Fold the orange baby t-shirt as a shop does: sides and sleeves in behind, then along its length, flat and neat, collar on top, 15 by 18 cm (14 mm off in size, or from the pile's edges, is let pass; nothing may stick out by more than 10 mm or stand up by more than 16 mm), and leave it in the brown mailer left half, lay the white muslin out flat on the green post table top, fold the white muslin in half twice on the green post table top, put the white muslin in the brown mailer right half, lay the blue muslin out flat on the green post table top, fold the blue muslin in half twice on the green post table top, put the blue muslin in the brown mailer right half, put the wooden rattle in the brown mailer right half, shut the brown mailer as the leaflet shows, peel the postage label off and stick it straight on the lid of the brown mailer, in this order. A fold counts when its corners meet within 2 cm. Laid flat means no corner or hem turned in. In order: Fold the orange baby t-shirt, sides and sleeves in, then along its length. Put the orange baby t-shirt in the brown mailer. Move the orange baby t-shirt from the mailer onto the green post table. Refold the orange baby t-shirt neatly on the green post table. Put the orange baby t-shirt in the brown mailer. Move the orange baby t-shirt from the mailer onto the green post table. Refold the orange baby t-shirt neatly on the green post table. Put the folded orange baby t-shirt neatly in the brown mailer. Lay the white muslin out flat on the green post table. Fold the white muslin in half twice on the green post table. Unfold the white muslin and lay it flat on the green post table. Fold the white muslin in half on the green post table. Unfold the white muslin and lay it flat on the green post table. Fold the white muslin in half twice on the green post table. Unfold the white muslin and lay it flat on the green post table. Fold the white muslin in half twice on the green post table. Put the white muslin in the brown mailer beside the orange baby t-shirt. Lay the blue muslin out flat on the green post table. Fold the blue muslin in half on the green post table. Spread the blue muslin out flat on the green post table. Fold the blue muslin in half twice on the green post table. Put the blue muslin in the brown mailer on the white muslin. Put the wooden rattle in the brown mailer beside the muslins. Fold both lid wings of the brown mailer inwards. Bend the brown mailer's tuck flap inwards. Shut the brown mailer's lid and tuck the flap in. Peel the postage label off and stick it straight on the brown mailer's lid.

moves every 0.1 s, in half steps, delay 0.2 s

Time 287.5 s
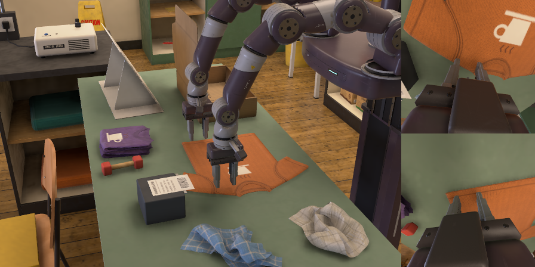C528 R499702620500600499596500528039e532585633 L518702548500600500596500527039e555586556

hold
hold
R502498500
hold
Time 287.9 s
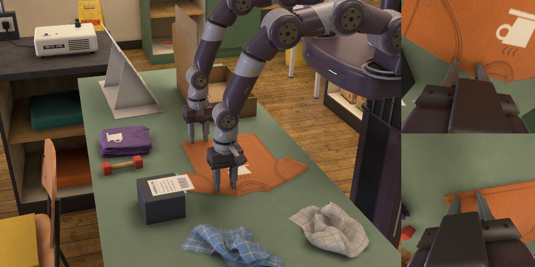C528 R499704620500600499596500528039e532586633 L518704549500600500596500527039e555588556

R502500500 L502500500
R502504502 L502502500
R502504502 L502502500
R502504500 L502504500
R502504500 L502504502
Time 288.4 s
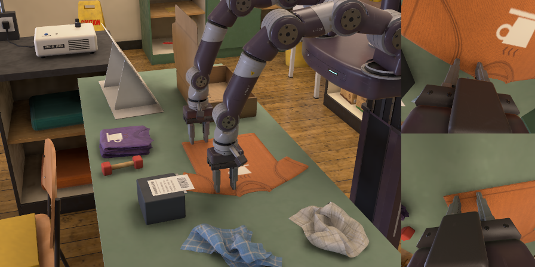C528 R499705620500600499596500528039e532587633 L518705548500600500596500527039e555588556

L502504502
R500502502 L502504502
R502504500
R502504500
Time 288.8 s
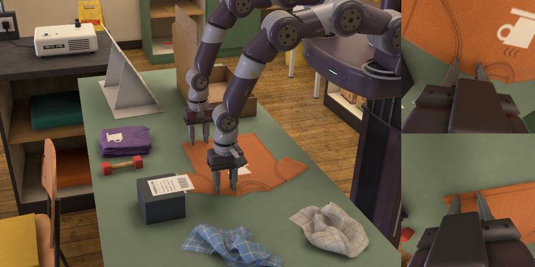C528 R499706620500600499596501528039e532588633 L518705548499600500596501527039e555589556

L502504500
hold
hold
R502504502500500500497 L502504502500500500497
hold
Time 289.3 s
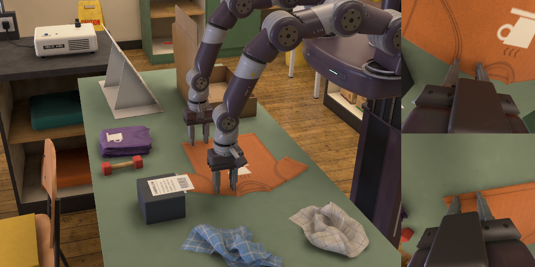C528 R499706620500600499596501528039e532588633 L518705548499600500596501527039e555590556

hold
hold
R502504502500500500495 L502502500500500500496
hold
L502504502
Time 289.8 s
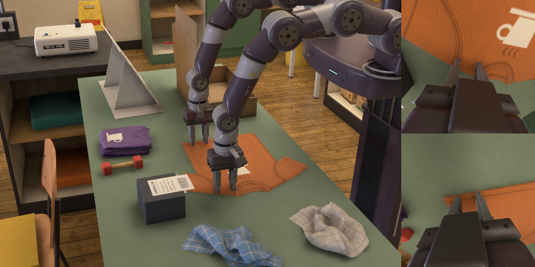C528 R499706620499600499596501528031e532588633 L518705548499600500596501527032e555589556

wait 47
R502504500500500500496 L502504500500500500495
hold
hold
hold
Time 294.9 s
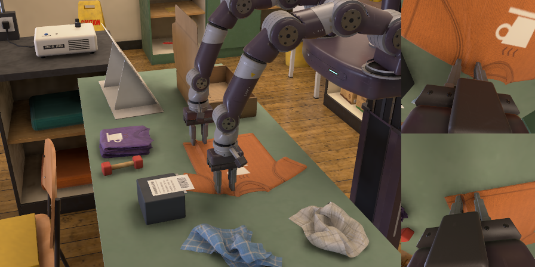C528 R499706620499600500596501528027e532588633 L518705548499600500596501527027e555589556

R502504502500500500496 L502504502500500500496
hold
hold
hold
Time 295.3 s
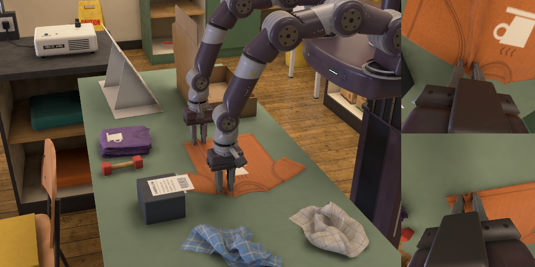C528 R499706620499600500596501528024e532588633 L518705548499600500596501527023e555589556

R502502502500500498496 L502502502500500500496
R502504502
R502504502500500500500 L502504502
hold
R502504502500500500496 L504504501500500500496
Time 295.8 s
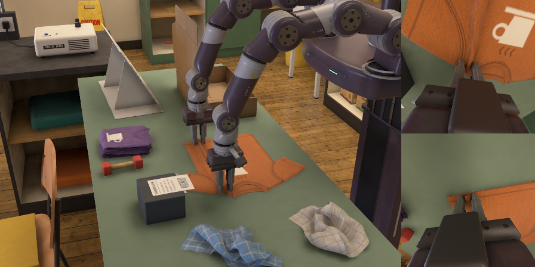C528 R499706620500600500596500528020e532588633 L518705548499600500596501528020e555589556

hold
hold
hold
R504504501500500500496 L502504500500500498496
hold
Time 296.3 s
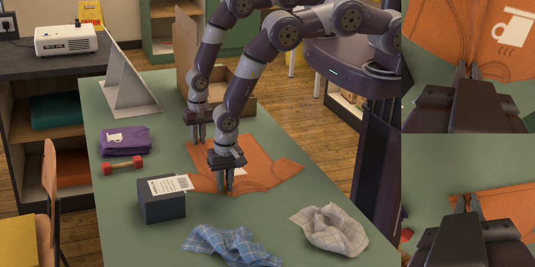C528 R499706620499600500596501528016e532588633 L518705548499600500596501528016e555589556

hold
hold
R504504501500500498496 L502504502500500500495
hold
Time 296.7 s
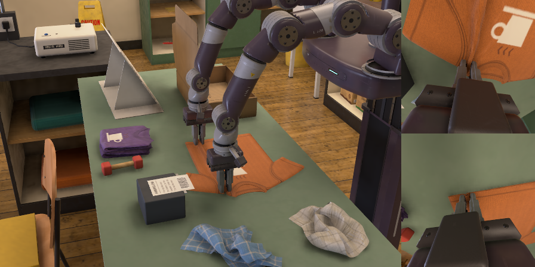C528 R499706620499600500596501528012e532588633 L518705548500600500596500528012e555590556

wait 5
L504502499
hold
L502504502500500500495
hold
hold
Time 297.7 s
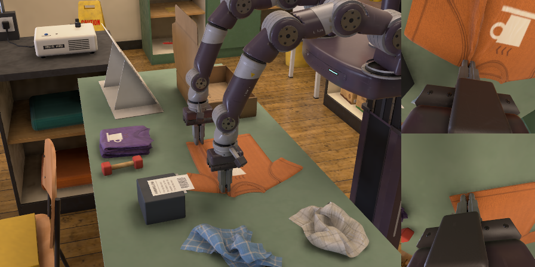C528 R499706620500600499596500528007e532588633 L518705548500600500596500528003e555589556

hold
hold
hold
hold
hold
hold
hold
hold
hold
hold
hold
hold
hold
hold
hold
R502506502500500500500
hold
R504504501
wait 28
R502502502
hold
R504500501500500500495 L502502500
L502500500
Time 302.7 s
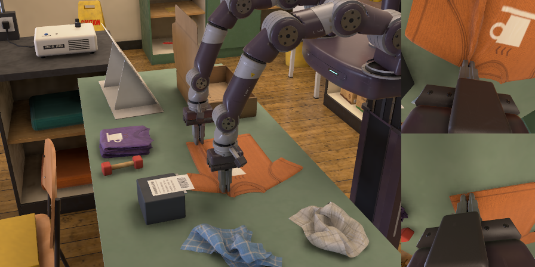C528 R499706620499600499596501528007e532588633 L518705548500600500596500527003e555589556

R502500500
R502498500
L504498501
hold
L502500500
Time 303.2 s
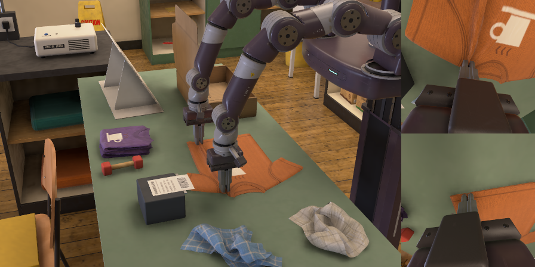C528 R499706620500600500596501528003e532588633 L518705548500600500596500527003e555589556

hold
R502496502 L502498500
R502486502 L502488500
R500474502 L502474500
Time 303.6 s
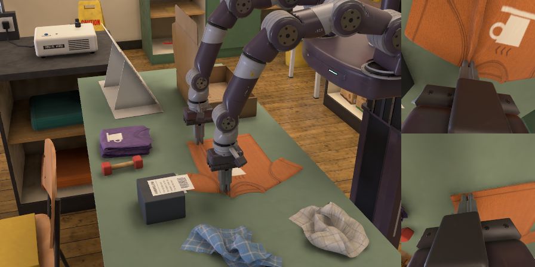C528 R499705620500600500596501528003e532587633 L518705548500600500596500527003e555589556

R502460502 L504460499
R502450502 L504450499
R500442500498500502500 L500442500499500504500
R498436500497500507500 L498436498497500507500
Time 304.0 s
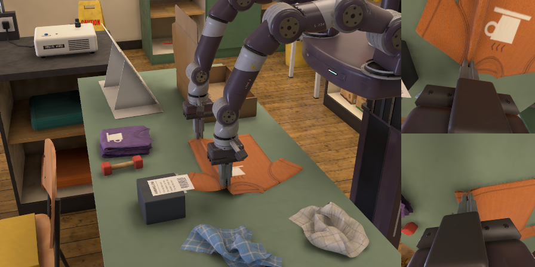C528 R499698620499600499596501528003e533580633 L518697548499600500596501527003e556581556

R496434499498500509500 L494434499498500509500
R491436498496500509500 L492436500498500511500
R491436498496500511500 L491436498498500511500
R489436498496500511500 L489436496498500511500
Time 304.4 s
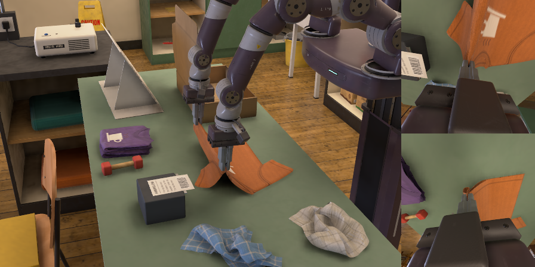C528 R498683620493600497596508528003e537567635 L517683548492600498596508527003e560568557

R487436496496500511500 L487436496496500513500
R485436497496500513500 L485436495497500515500
R483436497495500515500 L483436495497500515500
R481436495495500515500 L478436494497500515500
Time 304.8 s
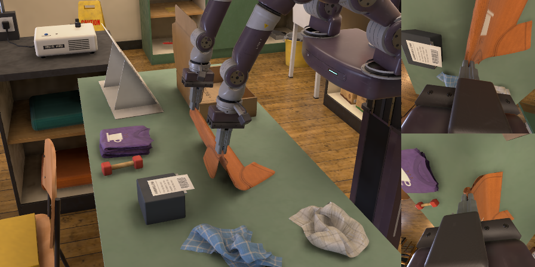C528 R495669619483598493595518527003e542555637 L514669547482598496595518527003e565557558

R478438494495500515500 L477436494497500515500
R476438492495500515500 L476436492497500517500
R474438493493500516500 L476438492495500517500
R474438493493500518500 L472438493495500517500
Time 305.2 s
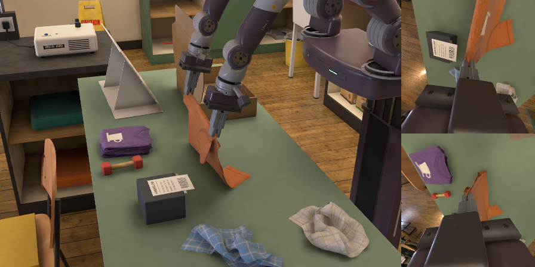C528 R490655618472595489592530526003e547546640 L509655546471595494592530526003e571548559

R472440493493500518500 L470440493495500519500
R468440492493500518500 L470442491496500521500
R468444492493502518500 L472446491495500519500
R474452493493502518500 L472450491497500517500
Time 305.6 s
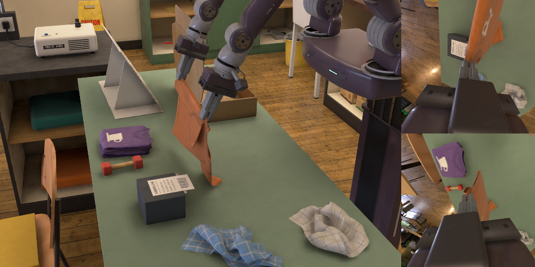C528 R483642616460590484587543524003e552540642 L502642544457590491586544525003e576542559

R478460494495500515500 L476460492496500513500
R485470495498500511500 L485470495496500511500
R491482498 L494482499
R500494500498500502500 L500494500
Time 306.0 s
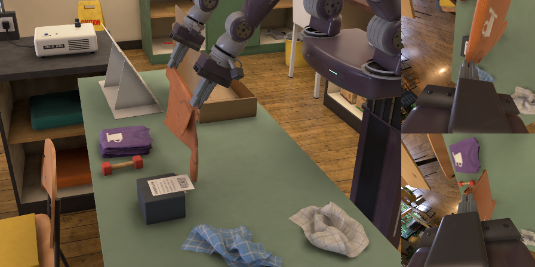C528 R478633614451585481582553522003e555537643 L497633542448585489582553524003e579539560

hold
hold
hold
hold
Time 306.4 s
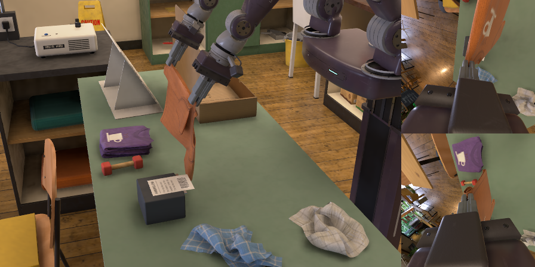C528 R477633614450584481582553522003e555537643 L497632542448585488581553524003e579539560

hold
hold
hold
hold
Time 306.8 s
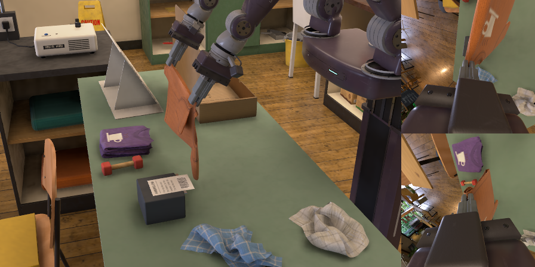C528 R478633614450584481582553522003e555537643 L497632542448585488581553524003e579539560

hold
hold
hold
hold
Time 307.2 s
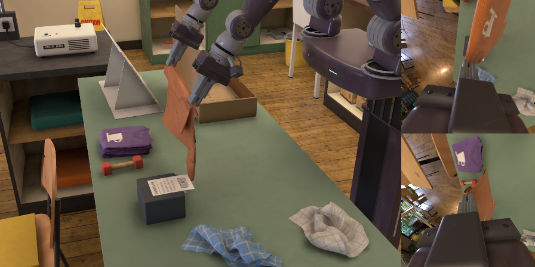C528 R478633614450584481582553522003e555537643 L497632542448585488581553524003e579539560

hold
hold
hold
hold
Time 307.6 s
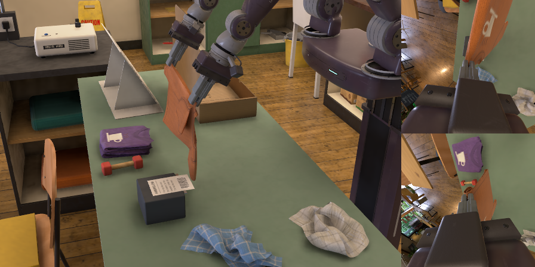C528 R478633614450584481582553522003e555537643 L497632542448585488581553524003e579539560

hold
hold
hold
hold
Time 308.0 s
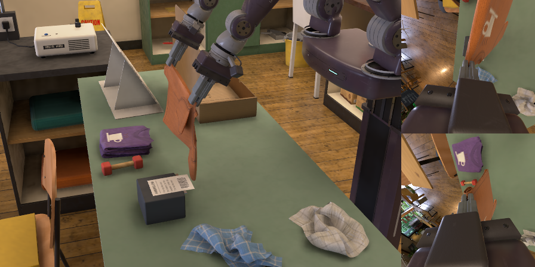C528 R478633614450584481582553522003e555537643 L497632542448585488581553524003e579539560

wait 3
Re498504500 Le491492498
hold
L502498500
hold
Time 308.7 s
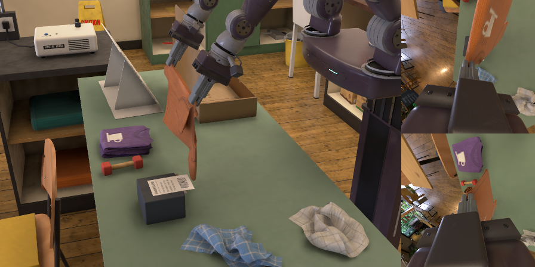C528 R477633614450584481582553522003e555537643 L497632542448585488581553524003e578538560

hold
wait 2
R508504500498500502500 L509504502499498504500
R515510505497500507500 L518510507500500508500
R520510510498500511500 L520514510500502510500
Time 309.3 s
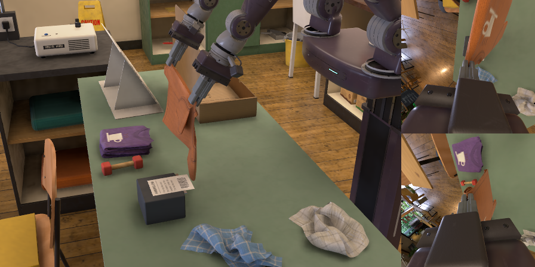C528 R478633614450584481582554522003e555537643 L497632542448584488581554524003e578538560

R524512508496500511500e504502501 L523514506498500511500e500496500
R525518505496500509500e504504501 L527516503496498511500e504502501
R532524508494498509500e505508503 L532522506496498511500e505506503
R539528511494500511500 L539528511498500511500e505510503
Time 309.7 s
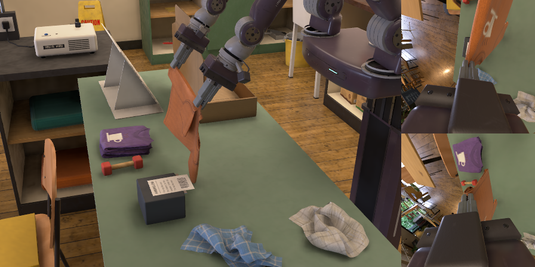C528 R482636615444580479578560520003e557537643 L501636544441580488577560523003e579537560

R541528513496500509500 L543528512498500511500
R543530514497500507500 L543530512498500509500
R543532514495500507500 L543532512500500508500
R543532512495500507500 L543532512500500508500
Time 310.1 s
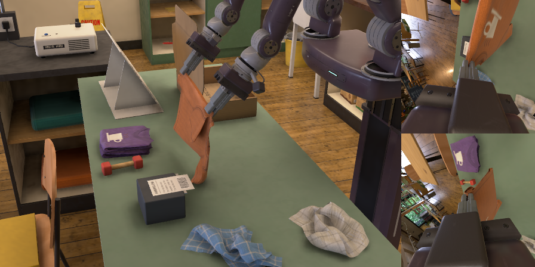C528 R490643618439575476573565518003e558539644 L509642546435575486572566522003e580539561

R543532512497500507500 L543532512499500506500
R543532512498500509500 L543532512499500506500
R543532512498500509500 L543532512498500509500
R541532513497500507500 L543532512498502509500
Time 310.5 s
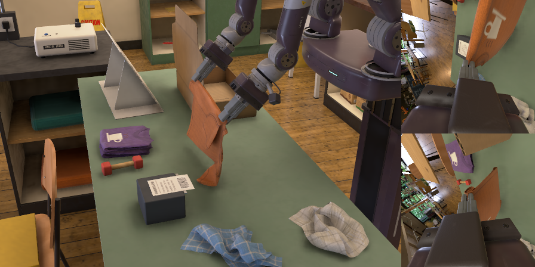C528 R499650620435571474570570517003e557544643 L518650548431571486568570522003e578544561

R541534513497500505500 L541534511499502506500
R541534511496498503500 L543536510501500504500
R541536511498498498500 L543536510500500500500
R541538513501500496500 L541538513501500496500
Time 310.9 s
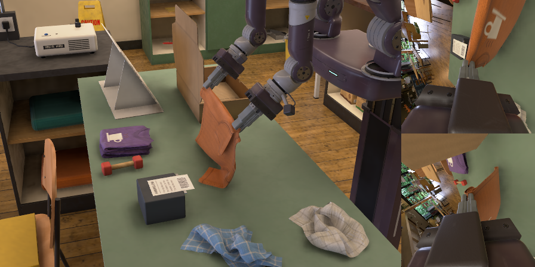C528 R508658623432568472567573515003e553551641 L527658551428568486565573521003e574551560

R541540513503500493500 L541538513503500493500
R541540513503500493500 L541538511503500493500
R541540513501500494500 L541540511503500493500
R539540511501500494500 L541542511501500494500
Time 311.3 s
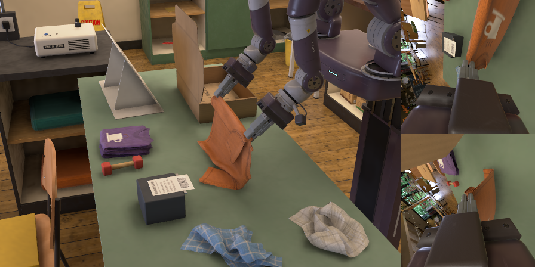C528 R517667625435570472569570516003e550559640 L536667553430570487567571522003e570559560

R539540511503500493500 L539540511501500494500
R541540513503500493500 L539540511503500493500
R541540513502500491500 L541540513502500491500
R539542511502498491500 L541540511502500491500
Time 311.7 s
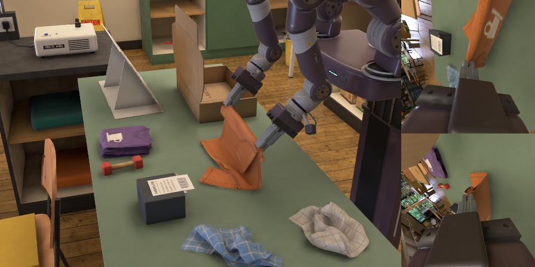C528 R525676628438574473573567517003e548567638 L545676556434574488571567523003e567568561

R539542511504498489500 L541542511502500489500
R541542511504500487500 L541542511504500487500
R541542511504500487500 L541542511503500485500
R539544513505500485500 L539542511503500485500
